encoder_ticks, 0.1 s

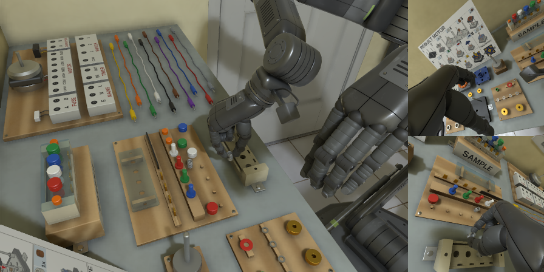R joints 121 42 -112 109 -109 84 -81, 536 -211 52, -9 2 -100, 84 -53 -9, 1, tips 15 34 125, 16 57 126, 6 43 69, -10 41 61, -21 40 56. L joints 115 17 -71 93 -111 103 -110, 531 12 240, 0 0 -100, -100 0 0, 96, tips 15 12 123, 21 -106 124, 4 -106 125, -13 -107 122, -28 -104 102. Torso joints 177. Camera 825 158 517, -39 -63 -67, -86 51 2
3427,2523,775,3285,806,3002,1132,1,15,34,125,16,57,126,6,43,69,-10,41,61,-21,40,56,3355,2240,1246,3105,786,3220,796,96,15,12,123,21,-106,124,4,-106,125,-13,-107,122,-28,-104,102,177

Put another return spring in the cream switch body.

3439,2571,775,3327,813,2949,1024,0,16,39,123,17,52,125,6,43,68,-10,40,62,-21,40,56,3356,2239,1246,3104,786,3221,796,96,15,12,123,21,-106,124,4,-106,125,-13,-107,122,-28,-104,102,176
